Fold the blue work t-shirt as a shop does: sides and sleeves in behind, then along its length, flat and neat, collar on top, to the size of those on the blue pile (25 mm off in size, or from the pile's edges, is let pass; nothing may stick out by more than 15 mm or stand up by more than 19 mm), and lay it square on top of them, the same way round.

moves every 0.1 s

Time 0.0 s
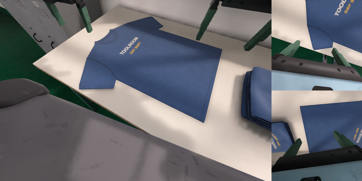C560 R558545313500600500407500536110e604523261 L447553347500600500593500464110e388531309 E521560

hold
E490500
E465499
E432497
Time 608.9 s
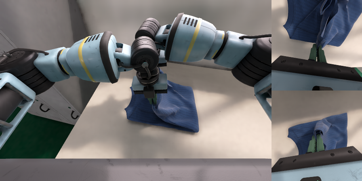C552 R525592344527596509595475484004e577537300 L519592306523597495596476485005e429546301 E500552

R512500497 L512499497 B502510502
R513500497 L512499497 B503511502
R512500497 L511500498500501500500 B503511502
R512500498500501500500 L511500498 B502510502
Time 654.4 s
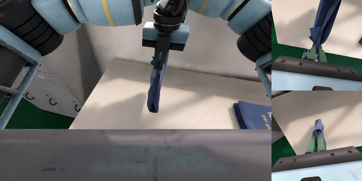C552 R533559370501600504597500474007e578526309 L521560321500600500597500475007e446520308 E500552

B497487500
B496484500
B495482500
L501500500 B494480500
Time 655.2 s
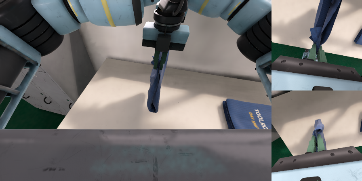C552 R533559370501600504597500474007e578526309 L521560321500600500597500475007e445520308 E500552

B491468500
B491467500
B491466500
B490464500
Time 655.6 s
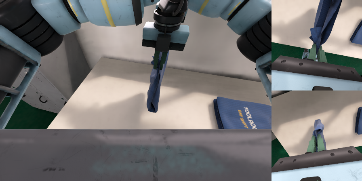C552 R533559370501600504597500474007e580526308 L521560321500600500597500475007e447520308 E500552

B490462500
B490461500
B490461500
B489461501
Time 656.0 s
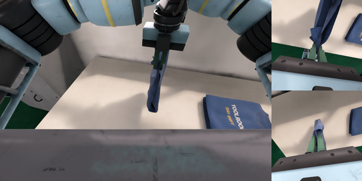C552 R533559370501600504597500474007e578526309 L521560321500600500597500475007e445520308 E500552

B489461501
B489460500
B490460500
B490461500
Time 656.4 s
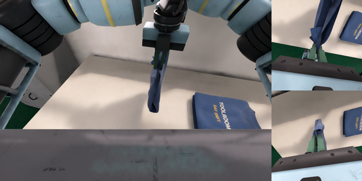C552 R533559370501600504597500474007e580526308 L521560321500600500597500475007e448520308 E500552

B490461500
B489462500
B490463500
B490464500
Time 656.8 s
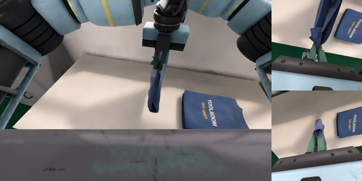C552 R533559370501600504597500474007e578526309 L521560321500600500597500475007e445520308 E500552

B491465500
B491467500
B492469500
B492471500
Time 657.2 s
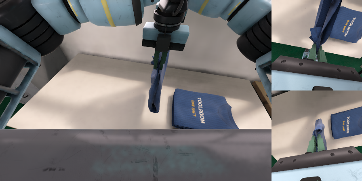C552 R533559370501600504597500474007e578526309 L521560321500600500597500475007e445520308 E500552

B493473500
B493475500
B494478500
B495480500
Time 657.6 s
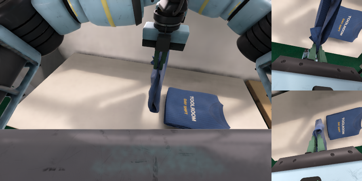C552 R533559370501600504597500474007e577526309 L521560321500600500597500475007e445520308 E500552

B495483500
B496485500
B497488500
B498491500
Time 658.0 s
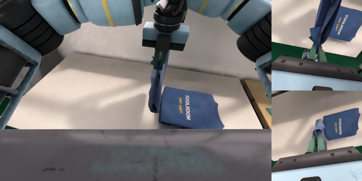C552 R533559370501600504597500474007e578526309 L521560321500600500597500475007e445520308 E500552

B498494500
hold
hold
hold
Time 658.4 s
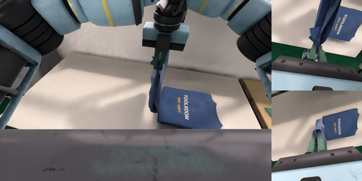C552 R533559370501600504597500474007e578526309 L521560321500600500597500475007e445520308 E500552

hold
hold
hold
hold
